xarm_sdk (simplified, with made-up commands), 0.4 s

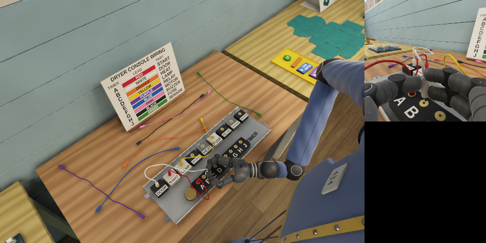R 451 -186 85, 88 48 -6, 47 -88 -7, 4, tips 0 -16 159, 15 7 160, -15 15 160. Base. Camera 307 244 1031, 31 -52 -80, -87 -49 -2
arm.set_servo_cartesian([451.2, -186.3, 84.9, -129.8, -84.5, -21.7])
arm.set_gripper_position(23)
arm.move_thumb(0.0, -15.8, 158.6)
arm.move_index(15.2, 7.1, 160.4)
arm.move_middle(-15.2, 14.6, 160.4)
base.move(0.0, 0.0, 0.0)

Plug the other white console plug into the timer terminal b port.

arm.set_servo_cartesian([462.0, -179.7, 82.1, -134.6, -84.2, -17.1])
arm.set_gripper_position(0)
arm.move_thumb(0.0, -12.0, 156.7)
arm.move_index(15.2, 4.7, 159.0)
arm.move_middle(-15.2, 10.9, 158.5)
